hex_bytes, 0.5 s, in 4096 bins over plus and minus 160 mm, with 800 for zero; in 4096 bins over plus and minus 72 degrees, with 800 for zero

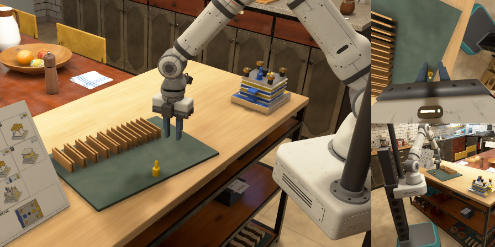R -1 661 1148, 4 100 0, 92 -4 -40, 26. Base. Camera 775, 3 48 88, 100 -5 0

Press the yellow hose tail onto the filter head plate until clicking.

4E47568F88407EF7B5C44800800800
